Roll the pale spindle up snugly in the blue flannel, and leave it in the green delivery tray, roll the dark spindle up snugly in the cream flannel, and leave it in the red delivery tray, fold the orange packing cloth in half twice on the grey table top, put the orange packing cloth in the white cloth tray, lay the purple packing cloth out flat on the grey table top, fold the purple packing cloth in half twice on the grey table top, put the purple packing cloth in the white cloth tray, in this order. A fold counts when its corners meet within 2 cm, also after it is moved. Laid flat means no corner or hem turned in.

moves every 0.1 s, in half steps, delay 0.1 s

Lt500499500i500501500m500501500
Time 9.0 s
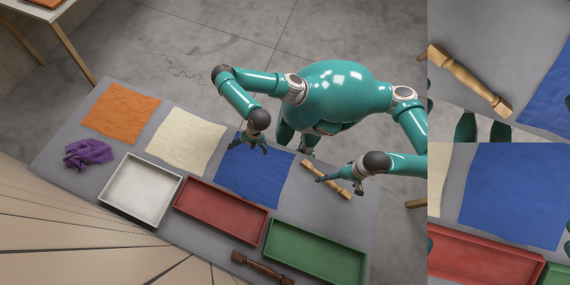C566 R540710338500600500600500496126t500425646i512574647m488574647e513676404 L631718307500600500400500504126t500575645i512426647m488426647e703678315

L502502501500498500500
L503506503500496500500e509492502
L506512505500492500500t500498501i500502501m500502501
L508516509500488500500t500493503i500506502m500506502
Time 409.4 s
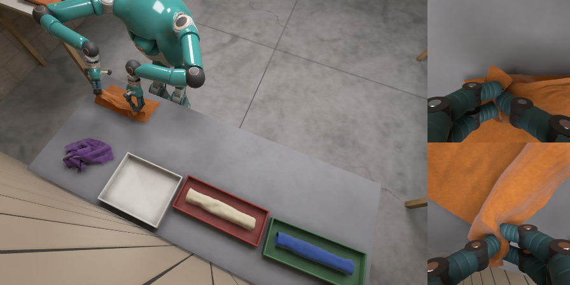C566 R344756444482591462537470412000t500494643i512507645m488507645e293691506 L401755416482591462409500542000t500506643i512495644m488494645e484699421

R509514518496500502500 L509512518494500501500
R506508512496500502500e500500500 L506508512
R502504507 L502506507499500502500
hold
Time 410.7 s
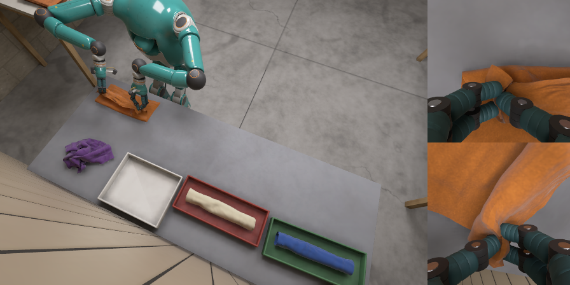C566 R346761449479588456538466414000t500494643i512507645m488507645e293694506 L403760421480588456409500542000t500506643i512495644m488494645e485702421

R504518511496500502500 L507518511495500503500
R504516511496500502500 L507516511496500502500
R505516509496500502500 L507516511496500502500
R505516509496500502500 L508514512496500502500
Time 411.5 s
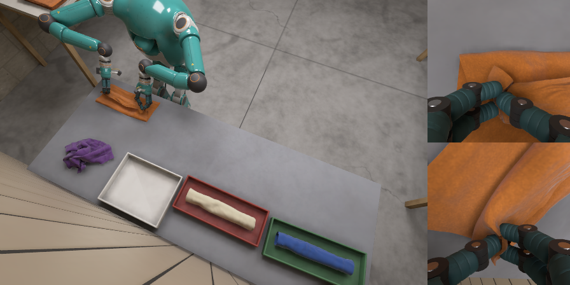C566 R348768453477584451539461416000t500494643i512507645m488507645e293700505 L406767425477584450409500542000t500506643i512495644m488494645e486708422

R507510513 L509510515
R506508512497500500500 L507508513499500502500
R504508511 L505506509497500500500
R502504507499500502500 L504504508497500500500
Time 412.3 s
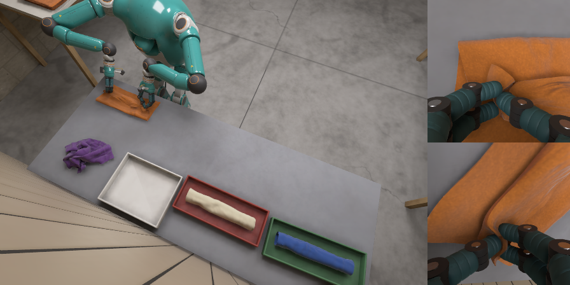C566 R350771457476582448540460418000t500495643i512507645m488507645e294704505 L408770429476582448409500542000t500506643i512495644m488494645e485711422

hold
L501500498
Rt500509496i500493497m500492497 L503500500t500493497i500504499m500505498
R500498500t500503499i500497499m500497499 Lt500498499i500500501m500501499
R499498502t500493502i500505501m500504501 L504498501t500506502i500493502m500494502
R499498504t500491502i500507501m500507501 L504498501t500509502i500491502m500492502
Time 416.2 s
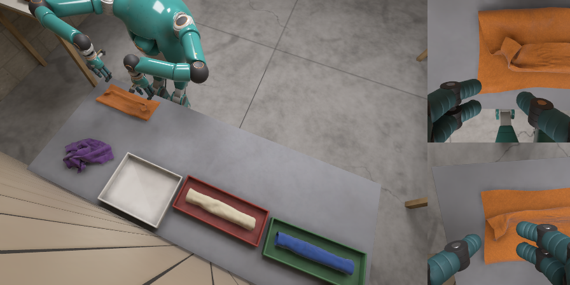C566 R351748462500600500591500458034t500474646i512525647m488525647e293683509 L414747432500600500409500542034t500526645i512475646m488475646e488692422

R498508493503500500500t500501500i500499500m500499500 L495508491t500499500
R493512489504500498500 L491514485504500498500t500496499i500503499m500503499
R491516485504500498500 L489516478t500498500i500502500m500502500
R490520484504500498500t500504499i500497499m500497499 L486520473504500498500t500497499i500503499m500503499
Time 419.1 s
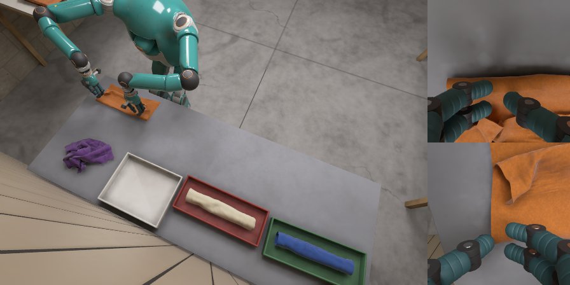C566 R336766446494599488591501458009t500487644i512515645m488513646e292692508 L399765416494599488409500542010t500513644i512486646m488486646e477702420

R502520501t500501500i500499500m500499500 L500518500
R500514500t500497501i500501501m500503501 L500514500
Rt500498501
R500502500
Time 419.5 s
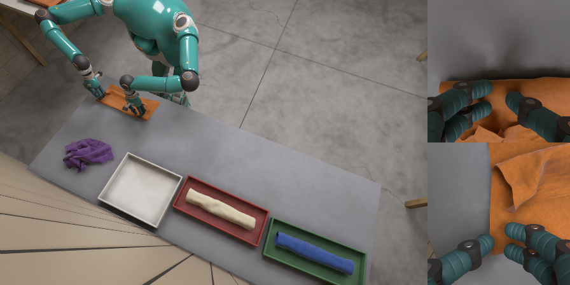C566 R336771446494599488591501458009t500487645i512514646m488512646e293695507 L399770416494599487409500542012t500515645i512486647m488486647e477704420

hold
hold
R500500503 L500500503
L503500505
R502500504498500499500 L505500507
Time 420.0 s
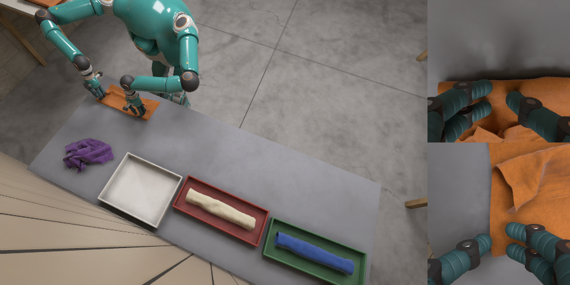C566 R336772446494599488591501458012t500485646i512515646m488514646e293695507 L399770417494599487409500542013t500516645i512486647m488486647e477705420

R503500505 L505500509
R504500508 L506500512
R504500508 L507500513
R504500508 L507500513
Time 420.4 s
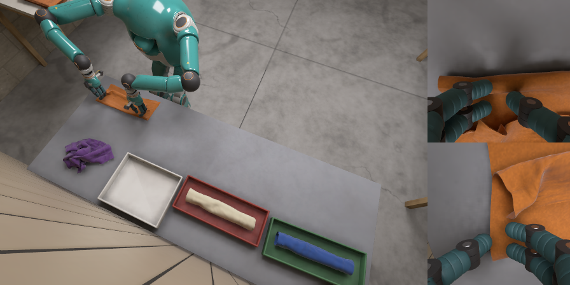C566 R337772448494599487591500458013t500485646i512515646m488514646e292695508 L400770419494599487409500542013t500516645i512486647m488486647e478705420

R505498509 L506498515
R505494509 L504496514
R507492511 L506494512
R507492511 L506492512
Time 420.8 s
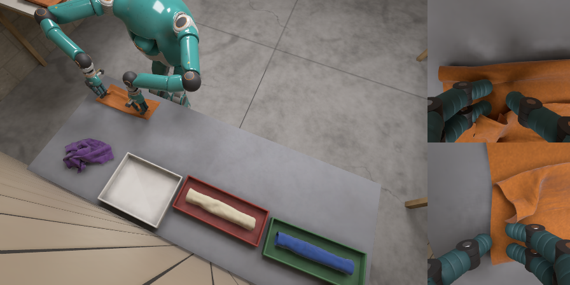C566 R338771449494599487591500458013t500485646i512515646m488514646e292695508 L402770421494599487409500542013t500516645i512486647m488486647e479704420

R507492511 L507494513
R508492512 L507494513
R507494513 L507496513
R507496513 L507496513
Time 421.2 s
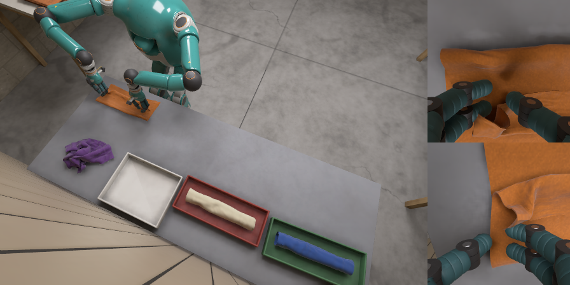C566 R340770452494599487591500458013t500485646i512515646m488514646e291694509 L403768424494599487409500542013t500516645i512486647m488486647e480704421

R507496513 L506496512
R508496512 L506496512
R507498513 L504496514
R507500513 L506498512
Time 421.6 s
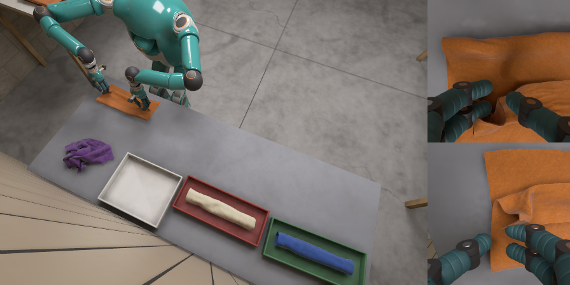C566 R341769455494599487591500458013t500485646i512515646m488514646e291694510 L404768427494599487409500542013t500516645i512486647m488486647e481703421

R507500513 L506500512
R506500515 L506502512
R506502515 L506500512
R506502512 L507500511
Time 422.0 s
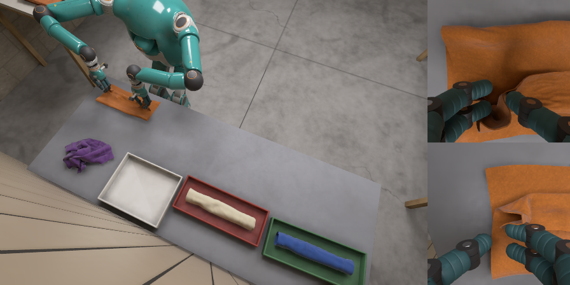C566 R343769458494599487591500458013t500485646i512515646m488514646e290693511 L406768430494599487409500542013t500516645i512486647m488486647e481703421

R504502511 L505500509
R504502508 L503502505
R503502505 L502502504
hold
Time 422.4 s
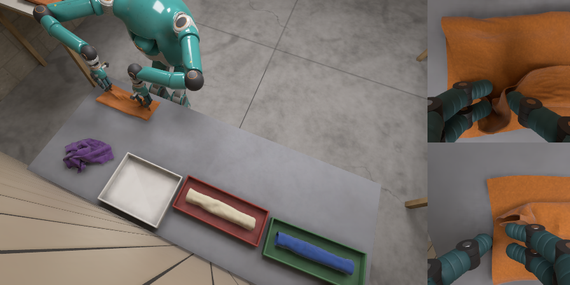C566 R344769460494599487591500458013t500485646i512515646m488514646e290694511 L407768432494599487409500542013t500516645i512486647m488486647e482703421

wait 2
L502500501
R500500503 L502500504
R502502504 L503502505
R502504507 L505502507
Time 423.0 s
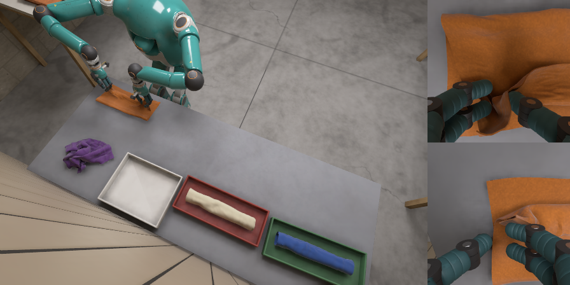C566 R344769460494599487591500458013t500485646i512515646m488514646e290694511 L407768432494599487409500542013t500516645i512486647m488486647e482704421

R504504508 L507504508501500498500
R502504510 L507504508
R501504508 L507504508
R502504510 L508502509
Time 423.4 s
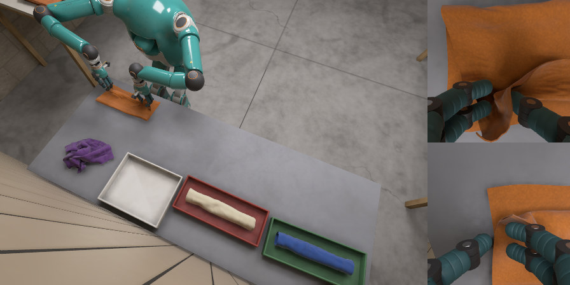C566 R345770462494599487591500458013t500485646i512515646m488514646e290694512 L408769434494599488409500542013t500516645i512486647m488486647e483704421

R502502510 L508502509
R502502510e499494502 L507504508
R504504508 L507504508e503496500
R504504508 L508502509
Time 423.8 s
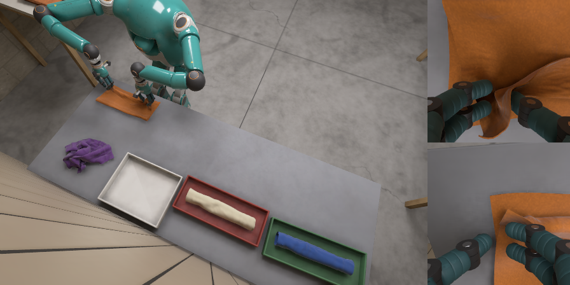C566 R345771464494599487591500458013t500485646i512515646m488514646e290694512 L410769436494599488409500542013t500516645i512486647m488486647e484704421

R502502510 L507500508
R502502510 L508504509
R501502508 L508504509
R502502510 L507502508
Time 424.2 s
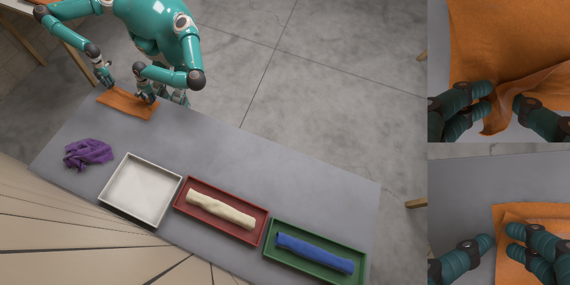C566 R346771466494599487591500458013t500485646i512515646m488514646e289694513 L411770437494599488409500542013t500516645i512486647m488486647e485704421

R502502510 L507502508
R502502510 L508502506
R502502510 L508502506
R502502507 L505502507
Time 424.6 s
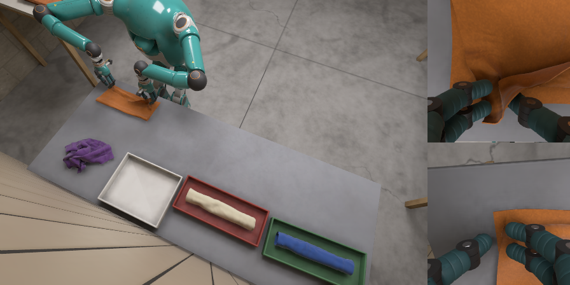C566 R346772468494599487591500458013t500485646i512515646m488514646e289694513 L413770439494599488409500542013t500516645i512486647m488486647e486704422

R501502506 L503502505
hold
hold
hold
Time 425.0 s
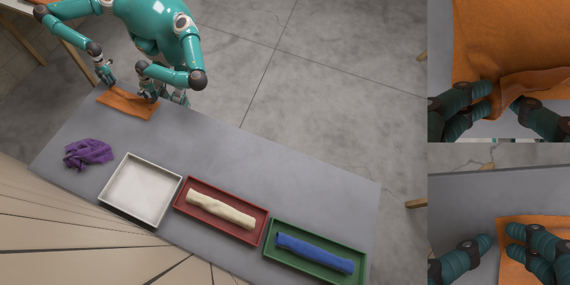C566 R347772469494599487591500458013t500485646i512515646m488514646e289694514 L414771440494599488409500542013t500516645i512486647m488486647e486704422

hold
R501500498503500500500 L502500501501504498500
R500500497507500498500 L502500501504510498500
R500500497511500496500 L503500503505516497500
R500500497513500493500 L503500503505522497500
R501500496518500491500 L505500504507526495500
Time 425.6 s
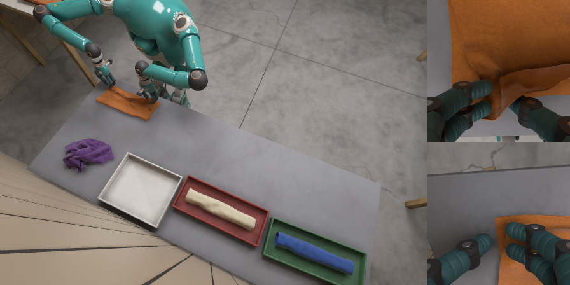C566 R347772469495599491591500458013t500485646i512515646m488514646e289694513 L414771440495599490412500547013t500516645i512486647m488486647e487704422

R500502497516500493500 L505500504507526495500
R500502497512498494500 L505500504507528495500
R500500500508498496500 L506500505505528497500
R500500503 L506500505505528497500
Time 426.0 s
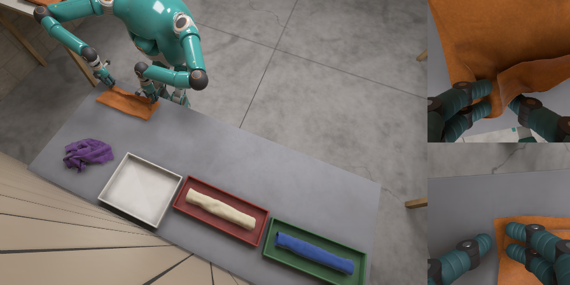C566 R347772469502600503591500458013t500485646i512515646m488514646e290695512 L415771442498600496424501565013t500516645i512486647m488486647e487704422

R501500506 L506500505505530497500
R501500506 L506500505504530498500
R502500507 L506500505504528498500
R502502507 L506500505507528498500e503490500
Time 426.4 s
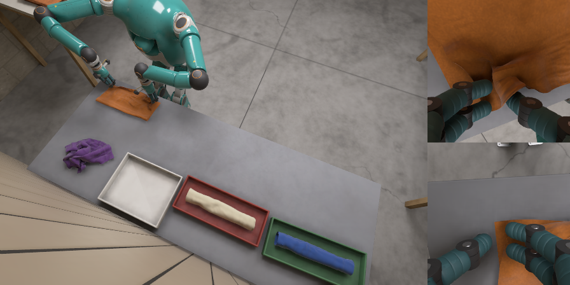C566 R347772469502600504591500459013t500485646i512515646m488514646e290695512 L416771443499600499438500578013t500516645i512486647m488486647e488703422

R502502507 L506500502507530498500
R502500507 L506500502504530498500
R502500507 L505500504504528498500
R502500507 L503500503506528499500
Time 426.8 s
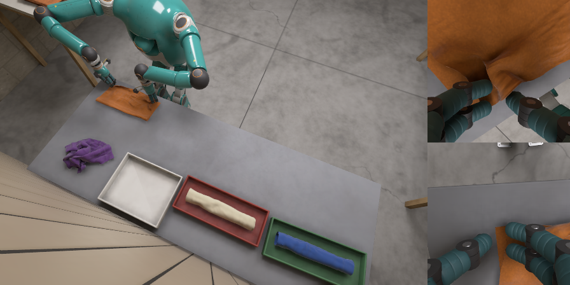C566 R348772471502600504591500459013t500485646i512515646m488514646e289695512 L418771444501600504459497591013t500516645i512486647m488486647e488702422

R502500507 L503500503504528501500
R502500507 L504500501504530501500
R502500507 L504500501504530501500
R502500507 L503500500504528501500
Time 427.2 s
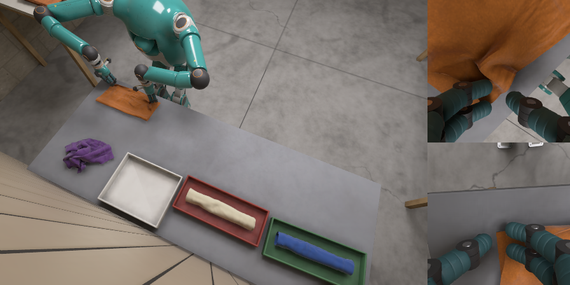C566 R348772472502600504591500459013t500485646i512515646m488514646e289695513 L419771444502600507479494598013t500516645i512486647m488486647e489702422

R502500507 L503500500504528501500
R502500507 L503500500503526500500
L503500500502520501500
R500500503 L501500498502514501500
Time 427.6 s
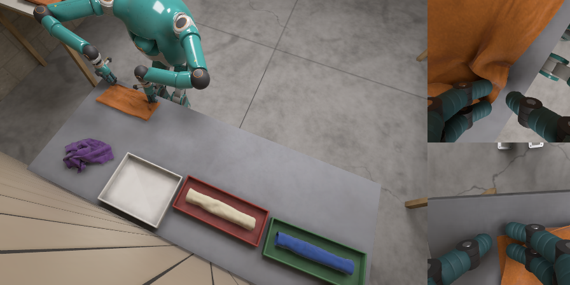C566 R349772474502600504591500459013t500485646i512515646m488514646e289695513 L419771444503600509498491600013t500516645i512486647m488486647e489702422

L501500498503510500500
R502502501
L500500500500502500500
hold
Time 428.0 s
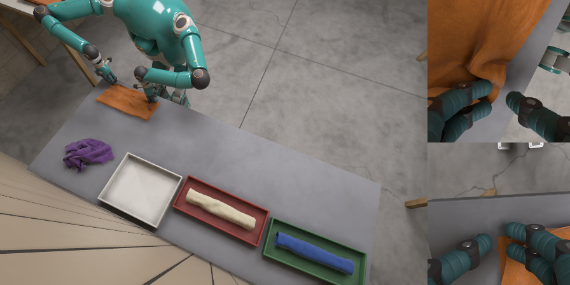C566 R349772474502600504591500459013t500485646i512515646m488514646e289695513 L420771444504599510508489599013t500516645i512486647m488486647e489702422

hold
hold
R500500503
R501500506
R501500506502502501500
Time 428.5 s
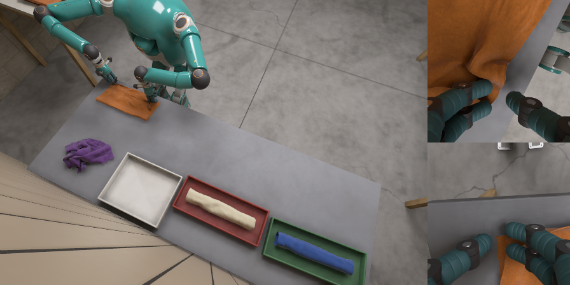C566 R349772475502600504591500459013t500485646i512515646m488514646e289695513 L420771444504599510508490599013t500516645i512486647m488486647e489702422

R501500508503502500500
R502500510
R501500511
R501500511503500500500m500500501
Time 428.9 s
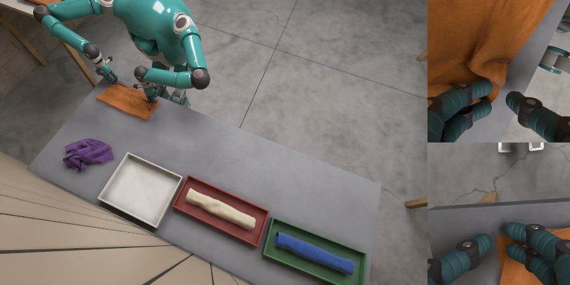C566 R349772477502600506591500458013t500485646i512515646m488515646e289695514 L420771444504599510508490599013t500516645i512486647m488486647e489702422

R504502511
R504502511
R501500511501500498500e499492504
R501500511
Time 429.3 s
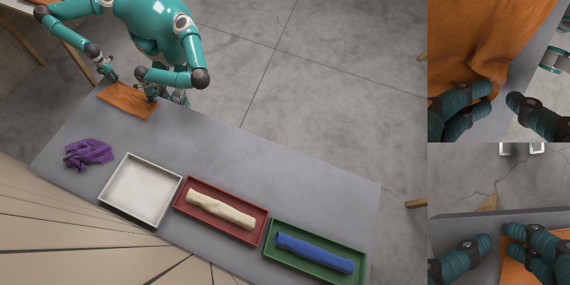C566 R350773479502600507591501458013t500485646i512515646m488515647e288695514 L420771444504599510508490599013t500516645i512486647m488486647e489702422

R501500508m500500499
R502500507503500500500
R502500504
hold
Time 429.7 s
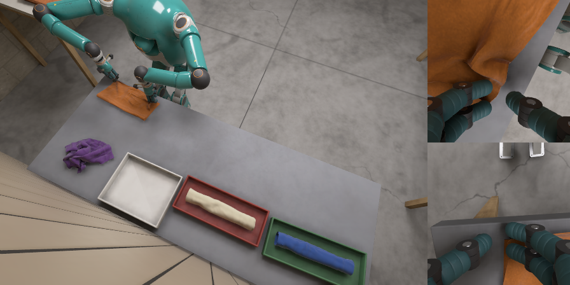C566 R350772481503600508591500458012t500485646i512515646m488514647e288694515 L420771444504599510508490599013t500516645i512486647m488486647e489702422

hold
R499496502
R499492502
R500488503498500499500
R500486503
